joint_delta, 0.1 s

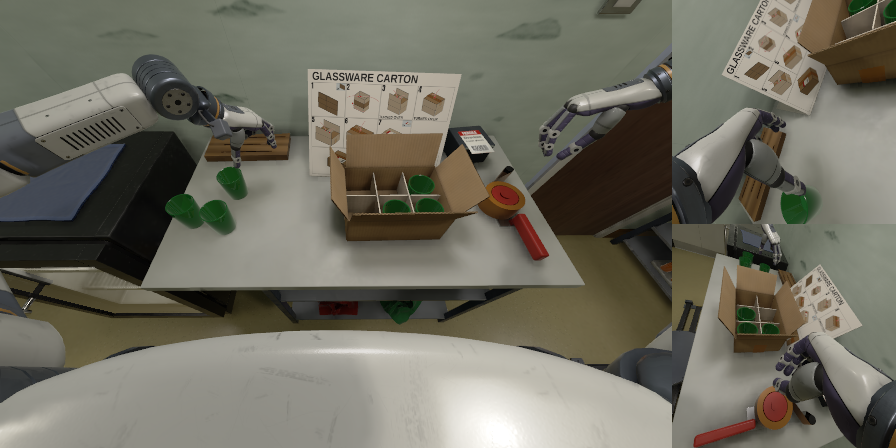R joints 63 67 -35 71 109 -104 -46, 498 -458 247, -21 12 -97, 51 86 0, 10, tips 15 34 124, 21 59 125, 4 59 125, -12 60 122, -28 62 109. L joints 89 57 -87 106 78 -57 8, 579 206 177, 9 9 -99, -74 67 0, 92, tips 15 7 124, 24 -100 126, 7 -100 125, -10 -40 66, -22 -39 59. Torso joints 699. Base. Head 0 57. Camera 120 0 556, 54 0 -84, 0 -100 0

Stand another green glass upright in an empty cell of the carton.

R500500500500500500500501t500500500i500500500m500500500r500500500l500500500 L467547506461538532400500t500500500i500500500m500500500r500500500l500500499 B500500500 E500500
